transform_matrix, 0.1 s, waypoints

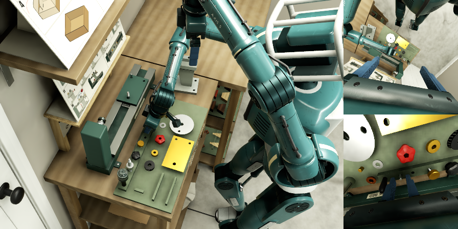R 470 -136 49, 26 -10 -96, 34 94 0, 27. L 349 -48 563, 0 0 -100, 0 100 0, 110. Base. Camera 456 743 1324, -5 -59 -80, -100 3 4
right matrix: -0.903 0.345 0.258 0.470 0.331 0.939 -0.098 -0.136 -0.276 -0.003 -0.961 0.049; gripper: 0.027
left matrix: -1.000 0.000 0.000 0.349 0.000 1.000 0.000 -0.048 0.000 0.000 -1.000 0.563; gripper: 0.110
base: 0.000 0.000 0.000

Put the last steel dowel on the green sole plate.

right matrix: -0.905 0.337 0.259 0.469 0.326 0.942 -0.086 -0.135 -0.272 0.007 -0.962 0.039
